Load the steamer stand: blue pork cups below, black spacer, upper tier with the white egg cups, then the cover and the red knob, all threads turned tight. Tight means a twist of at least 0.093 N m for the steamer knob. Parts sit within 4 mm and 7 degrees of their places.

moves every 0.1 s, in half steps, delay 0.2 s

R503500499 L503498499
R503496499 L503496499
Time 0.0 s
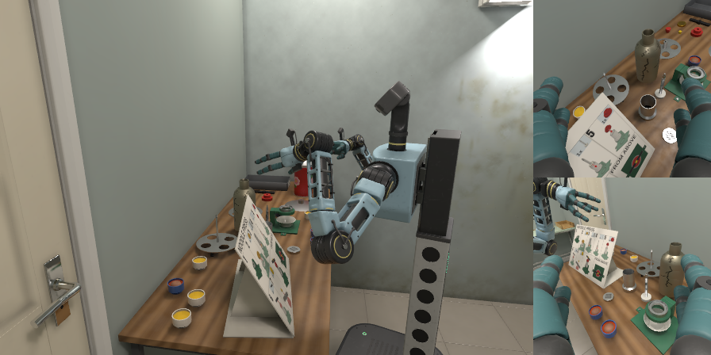C516 R570588646427507432433509573112t519434631i519566631m481566631r481434631e651646664 L509580550444550567581516556112t519566631i519434631m481434631r481566631e547620478

R503486499e500488500 L503486499e500488500
R502472501e500474500 L502474501e500474500
R502458501e501458498 L502458501e500458500
R503446499e499448502 L503444499e498444499
R503432499e494440508 L503430499e495430496
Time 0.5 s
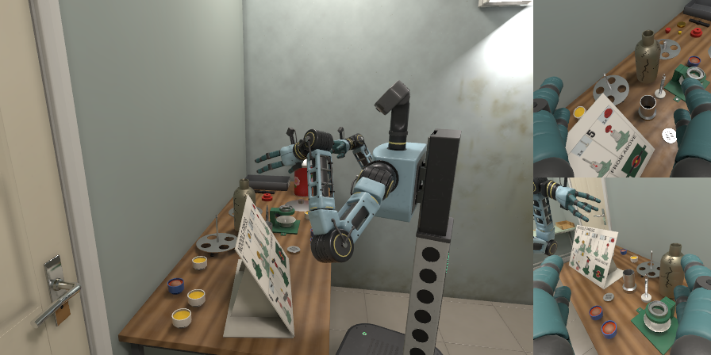C516 R570586646427507432433509573112t519434631i519566631m481566631r481434631e651643664 L509577550445550567581516556112t519566631i519434631m481434631r481566631e547616478

R503434499e495438507 L503432499e497432497
R502434501e498438506 L502434501e497434497
R502440501e499442502 L502440501e500442500
R503440499e499442502 L503440499e500442500
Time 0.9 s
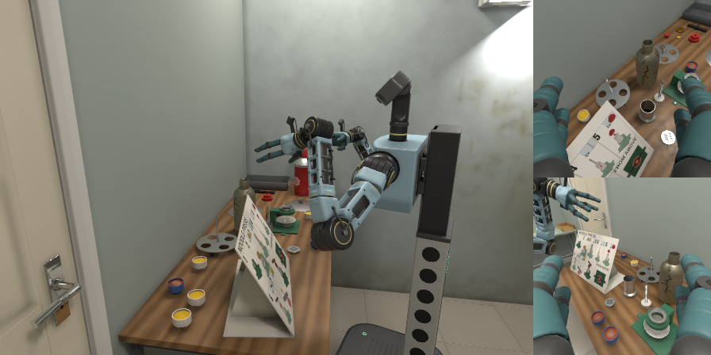C516 R570576646427507432433509573112t519434631i519566631m481566631r481434631e650633665 L509567550445550567581516556112t519566631i519434631m481434631r481566631e546605478

R503442499e500444500 L503442499e500444500
R503446499e501446498 L503446499e502448501
R503446499e501446498 L503446499e502448501
R503446499e501446498 L503446499e502448501
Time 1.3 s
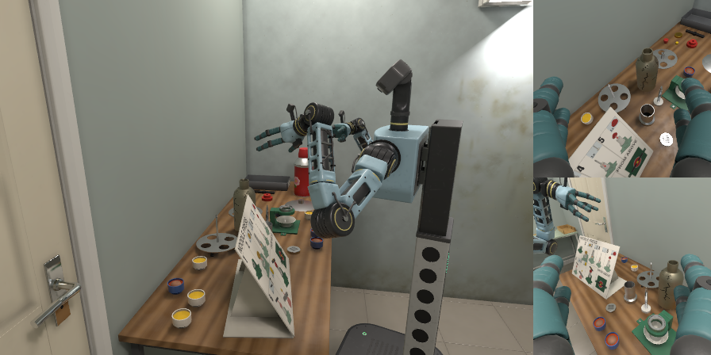C516 R570566646427507432433509573112t519434631i519566631m481566631r481434631e650624666 L509557550445550567581516556112t519566631i519434631m481434631r481566631e546596478

R503444499e500444500 L503442499e500444500
R502442501e500444500 L504442500e500444500
R502442501e500444500 L504442502e500444500
R502444501e501444498 L502444501e500444500
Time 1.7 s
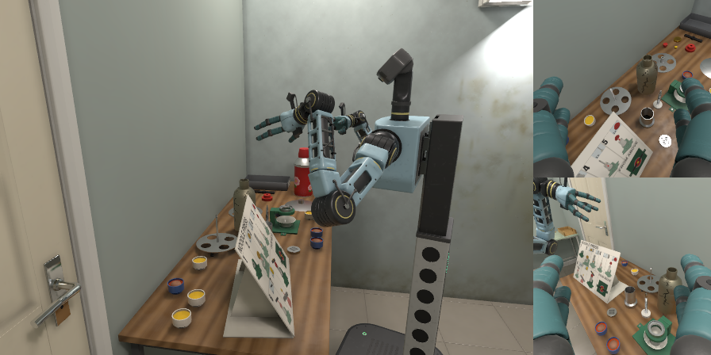C516 R570557646427507432433509573112t519434631i519566631m481566631r481434631e650615666 L509549550445550567581516556112t519566631i519434631m481434631r481566631e546587478

R503448499e502446496 L502448501e502448501
R503456499e506450492 L503456499e505458504
R503468499e506462492 L503468499e505472504
R504482500e503478493
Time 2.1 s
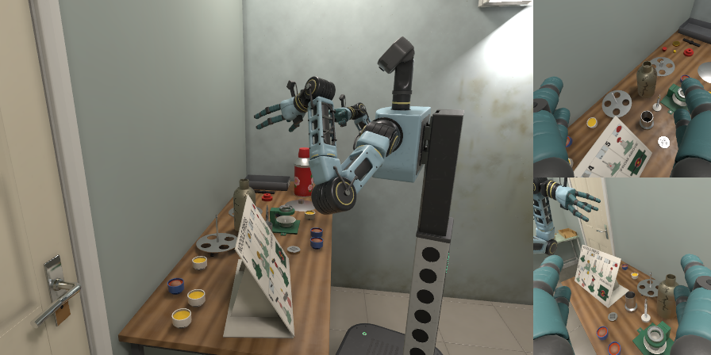C516 R570549646427507432433509573112t519434631i519566631m481566631r481434631e651606665 L509540550445550567581516556112t519566631i519434631m481434631r481566631e547579478

hold
L503496499
hold
hold
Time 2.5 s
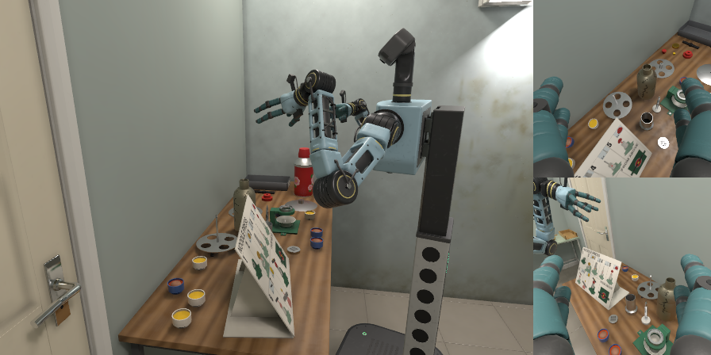C516 R570546646427507432433509573112t519434631i519566631m481566631r481434631e651603664 L509537550445550567581516556112t519566631i519434631m481434631r481566631e547577479

B501500501
R503498499 B505500509
B513501521
B521502535
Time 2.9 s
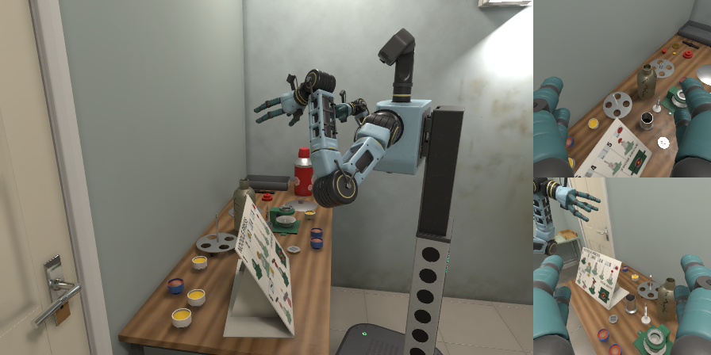C516 R569546645427507432432509573112t519434631i519566631m481566631r481434631e650603665 L509537549444550566581516557112t519566631i519434631m481434631r481566631e547577478

B529503548
B536503559
B541504568
B545505574
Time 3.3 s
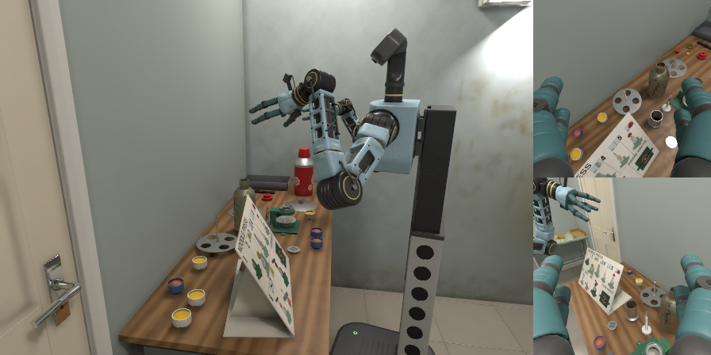C516 R550546641437507423423509564112t519434631i519566631m481566631r481434631e627603670 L502537538436550559573516566112t519566631i519434631m481434631r481566631e549577472

B547506578
B548506580
B548506580
B546506577
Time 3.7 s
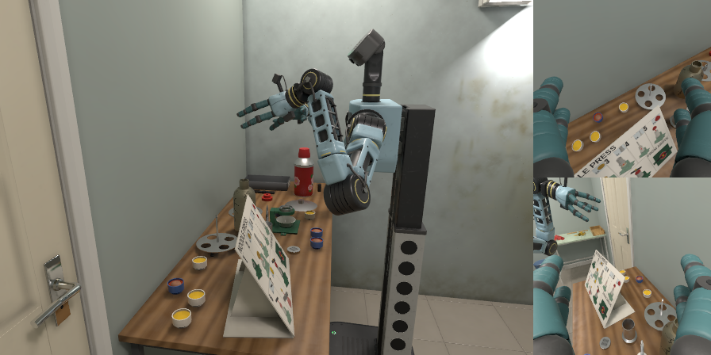C516 R517546629455507411411509546112t519434631i519566631m481566631r481434631e587603673 L493537518425550543557516581112t519566631i519434631m481434631r481566631e554577463

B542505570
B537504562
B531503552
B524502540
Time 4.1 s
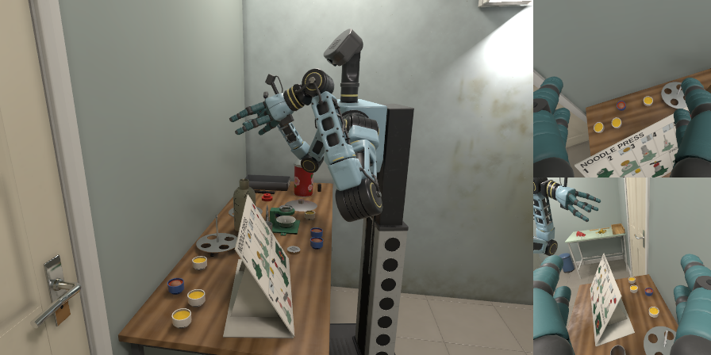C516 R490546610474507404404509527112t519434631i519566631m481566631r481434631e550603668 L489537496418550527540516590112t519566631i519434631m481434631r481566631e560577456

B516501526
B508501513
hold
hold
